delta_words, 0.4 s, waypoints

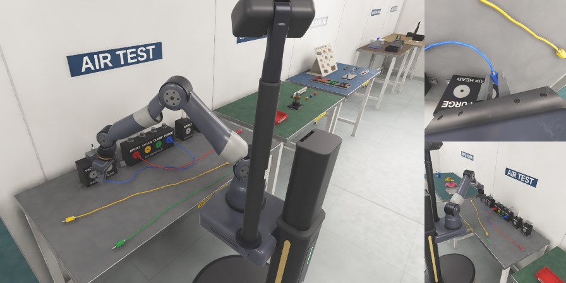R -447 731 925, -30 95 5, -19 0 -98, 14. Base. Camera 800, 1 50 86, 100 -3 0

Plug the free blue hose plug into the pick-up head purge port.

R right 15 up 3 away 12 cw 25 close 14
